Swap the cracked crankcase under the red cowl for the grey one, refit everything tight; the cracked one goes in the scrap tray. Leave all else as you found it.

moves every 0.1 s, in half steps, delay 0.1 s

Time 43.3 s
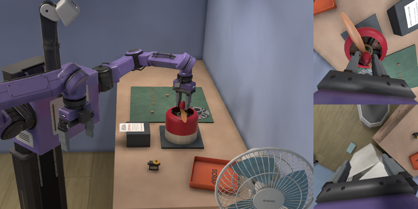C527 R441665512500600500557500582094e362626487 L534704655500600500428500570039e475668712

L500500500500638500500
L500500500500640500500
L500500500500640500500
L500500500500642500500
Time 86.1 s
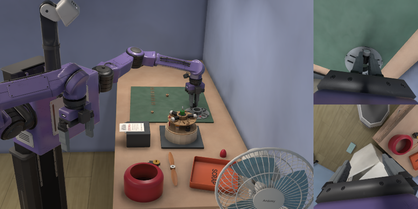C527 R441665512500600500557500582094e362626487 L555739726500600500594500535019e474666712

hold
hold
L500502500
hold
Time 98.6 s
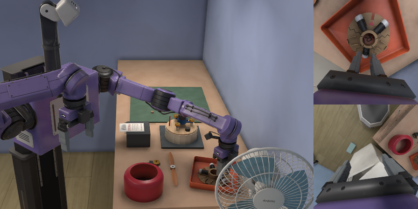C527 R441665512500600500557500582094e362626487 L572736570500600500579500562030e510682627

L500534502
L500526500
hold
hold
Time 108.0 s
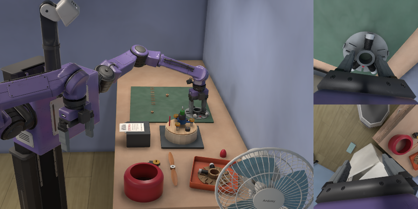C527 R441665512500600500557500582094e362626487 L559741716500600500594500535063e478662710

hold
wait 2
L500498500500498500493
L500498500500498500504
hold
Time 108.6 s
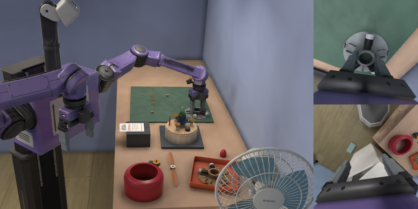C527 R441665512500600500557500582094e362626487 L559741716500600500593500536050e478662710

hold
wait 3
L498478500500510500500
L497452495500522500500
L494416485500544500500
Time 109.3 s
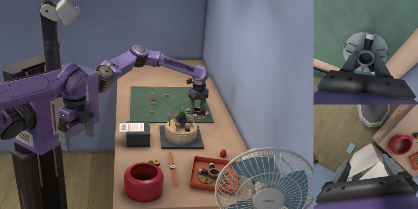C527 R441665512500600500557500582094e362626487 L559740716500600500594500534050e478662710

L489390472500564500500e474474512
L480378450500578500500
L471378432500586502500
L463388410500590502500
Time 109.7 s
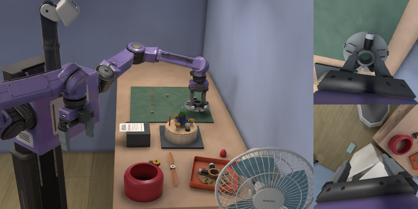C527 R441665512500600500557500582094e362626487 L557723711501600500600499501050e473658712

L457400397500592502500
L453414386500594502500
L450424380500594500500
L448430375498592502500
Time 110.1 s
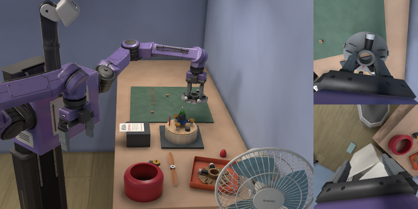C527 R441665512500600500557500582094e362626487 L551708695500600501588500452050e468656714

L447434371498592502500
L445440369498592502500e513498494
L445446369500592502500
L447462371500588502500
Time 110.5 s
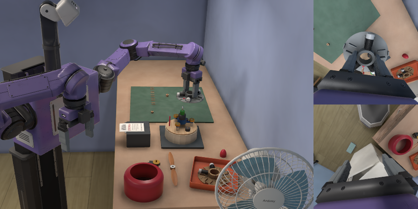C527 R441665512500600500557500582094e362626487 L542697675500600500554500416050e469656713

L451480382500582502500
L463504410498566500500e530526489
L476522441498550500500
L487524469498530500500
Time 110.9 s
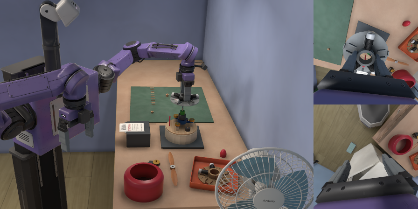C527 R441665512500600500557500582094e362626487 L535694657500600500514500401050e474659712

hold
hold
hold
hold
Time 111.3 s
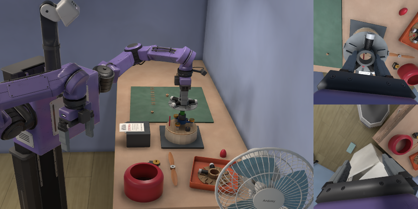C527 R441665512500600500557500582094e362626487 L534697655500600500504500400050e475660712

hold
L500516500
L500534500
L500554500
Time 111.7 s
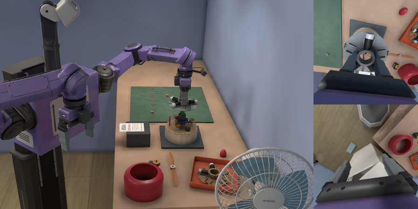C527 R441665512500600500557500582094e362626487 L534699655500600500504500400050e474660712

L500564500
L500560500
L500548500
L498532500
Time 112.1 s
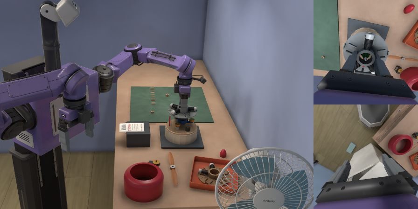C527 R441665512500600500557500582094e362626487 L534709655500600500504500400050e473661712

L498522500
hold
hold
hold
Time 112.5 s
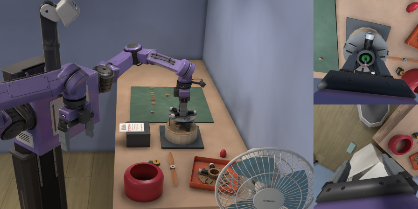C527 R441665512500600500557500582094e362626487 L534712655500600500504500400050e473661712

hold
L500506500
L500512500
L500518500
L500520500
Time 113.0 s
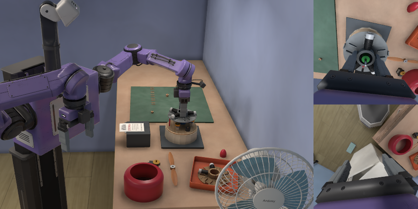C527 R441665512500600500557500582094e362626487 L534713655500600500504500400050e473661712

L500520500
L500518500
hold
hold
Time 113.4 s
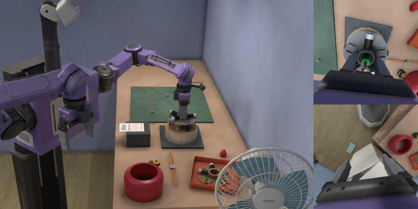C527 R441665512500600500557500582094e362626487 L534716655500600500504500400050e473661713

hold
hold
L498500500500500500513
hold
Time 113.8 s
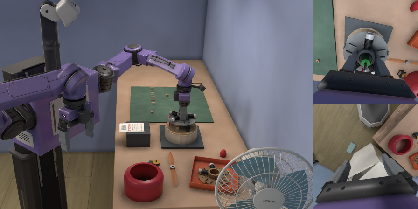C527 R441665512500600500557500582094e362626487 L534716655500600500504500400050e473661713

hold
hold
hold
hold
L500480500
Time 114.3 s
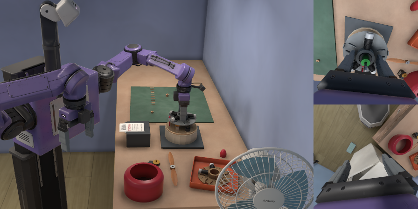C527 R441665512500600500557500582094e362626487 L534716655500600500504500400063e473661713

L500458500
L502426500
L500408498
L504410489500502500500
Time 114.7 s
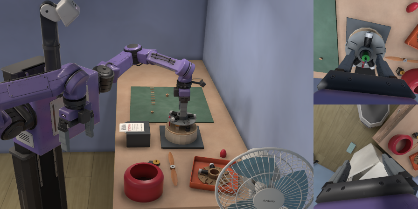C527 R441665512500600500557500582094e362626487 L534707655500600500504500400063e473661712

L507430473500506500500
L516466442502508502500
L525500415502512502467
L531530392500512500500
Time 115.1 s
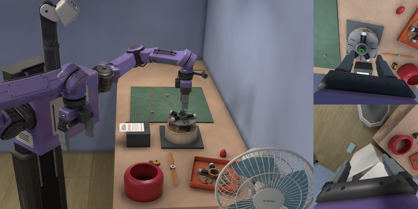C527 R441664512500600500557500582094e362626487 L536699648500600500501500400052e481663708

L533548380500514500500
L533560378500514500500
L533564378500516500500
L533568378498516498500e572548413
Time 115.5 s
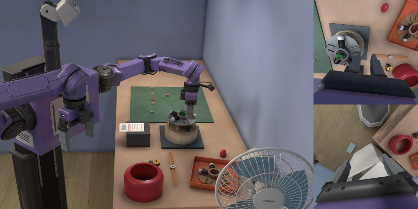C527 R441665512500600500557500582094e362626487 L542707629499600500493500400030e495669696

L533570378498516498500
L533570378498516498500
L533570378498514498500
L533570380500514498500
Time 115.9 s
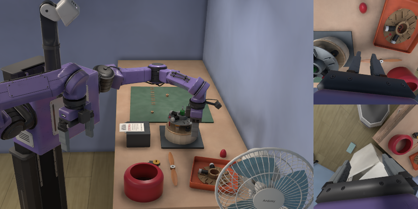C527 R441665512500600500557500582094e362626487 L547718610499600500484500401030e505677681

L533570380500514498500e538548387
L532568384498516498500e527550389
L529564389498514498500
L524552409498512498500
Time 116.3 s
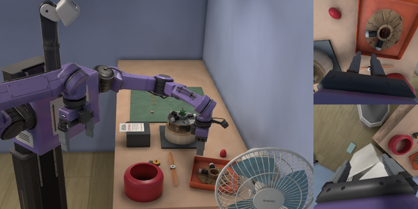C527 R441665512500600500557500582094e362626487 L552729591499600500476500403030e511684663

L518540432498508498500
L513522460
hold
L503504494
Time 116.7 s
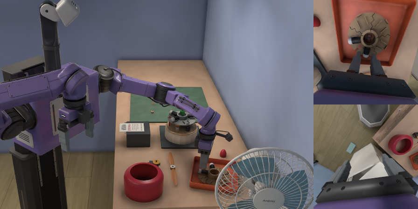C527 R441665512500600500557500582094e362626487 L554734582500600500473500404030e512686654

hold
L500502500500502500500
L500500500
hold
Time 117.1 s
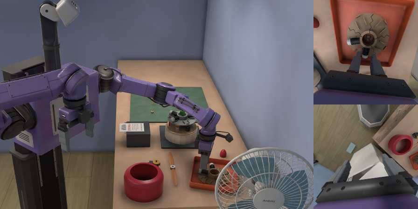C527 R441665512500600500557500582094e362626487 L554734582500600500472500404030e512686654

hold
L500512502
L498526502500498500500
L498536502
L498538500
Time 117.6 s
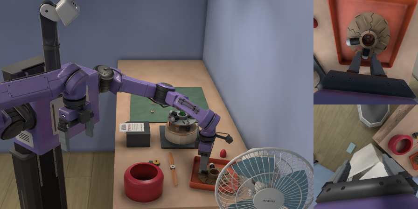C527 R441665512500600500557500582094e362626487 L554737582500600500473500404030e511687654

L500532500e494520497
L500526500
L500516500
hold
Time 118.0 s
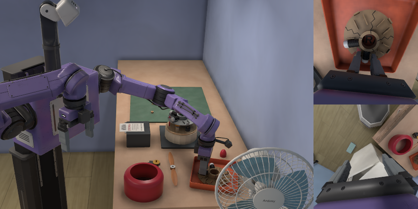C527 R441665512500600500557500582094e362626487 L554742582500600500473500404030e511690654

hold
hold
L500500500500500500485
hold
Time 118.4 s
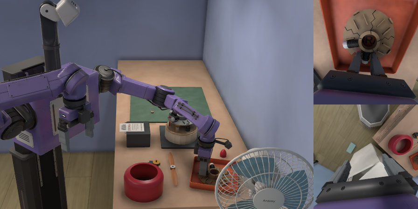C527 R441665512500600500557500582094e362626487 L554742582500600500473500404019e511690654

hold
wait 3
L500478500
L500454502500496500500
L499424508500474500500
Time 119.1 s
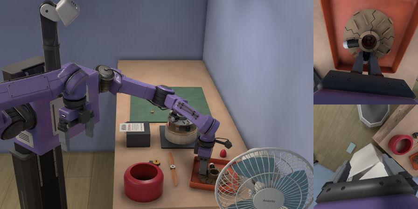C527 R441665512500600500557500582094e362626487 L554740582500600500473500404019e511689654

L495408517500448500500
L490404537500424500500e508450538
L485408554500412500500e500452557
L481420576502408502500e494454572
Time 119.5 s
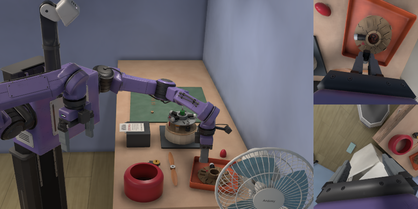C527 R441665512500600500557500582094e362626487 L553725587501600499507499400019e512681660

L477432587502406502500e485454585
L475444597502406502500e478458590
L472452601500404502500
L471462607502404502500
